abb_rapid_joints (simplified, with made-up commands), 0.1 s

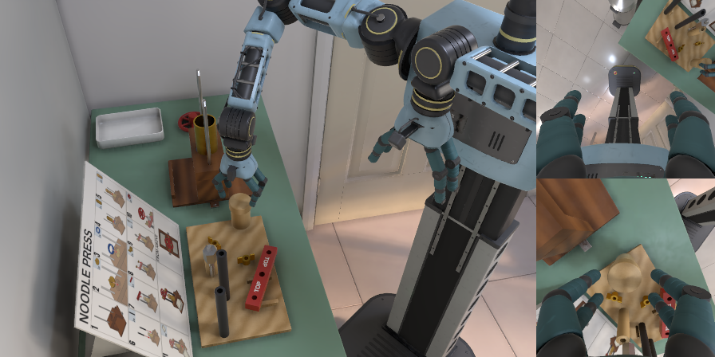R joints 58 92 -97 115 72 -55 -86, 315 -421 130, 0 0 -100, -41 91 0, 64, tips 19 -40 131, 19 41 131, -19 40 131, -19 -40 131. L joints 123 18 -88 115 -57 87 7, 285 -13 472, 0 0 -100, 0 -100 0, 112, tips 19 66 131, 19 -66 131, -19 -66 131, -19 66 131. Torso joints 901. Base. Camera 906 263 1083, -50 -50 -71, -71 70 1
T_ROB_R: MoveAbsJ [58.3,91.9,-96.7,114.7,72.4,-55.1,-85.9], v10, fine, tool0;
T_ROB_R: g_MoveTo 64.4;
T_ROB_R: Set_thumb [18.8,-40.0,130.7];
T_ROB_R: Set_index [18.6,40.5,130.7];
T_ROB_R: Set_middle [-18.6,40.0,130.9];
T_ROB_R: Set_ring [-18.6,-39.8,130.8];
T_ROB_L: MoveAbsJ [122.8,17.9,-88.4,115.3,-56.8,87.3,7.0], v10, fine, tool0;
T_ROB_L: g_MoveTo 111.7;
T_ROB_L: Set_thumb [18.6,66.1,131.0];
T_ROB_L: Set_index [18.6,-66.1,131.0];
T_ROB_L: Set_middle [-18.6,-66.1,131.0];
T_ROB_L: Set_ring [-18.6,66.2,131.0];
Set_torso [901.2];
Set_base [0.0,0.0,0.0];

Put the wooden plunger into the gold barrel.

T_ROB_R: MoveAbsJ [58.1,91.6,-96.9,114.3,72.2,-54.7,-85.8], v20, fine, tool0;
T_ROB_R: g_MoveTo 64.8;
T_ROB_R: Set_thumb [18.8,-39.6,130.7];
T_ROB_R: Set_index [18.6,40.9,130.7];
T_ROB_R: Set_middle [-18.6,39.7,130.9];
T_ROB_R: Set_ring [-18.6,-40.0,130.8];
T_ROB_L: MoveAbsJ [122.8,17.9,-88.4,115.2,-56.8,87.3,6.9], v10, fine, tool0;
Set_base [0.0,-0.2,0.0];
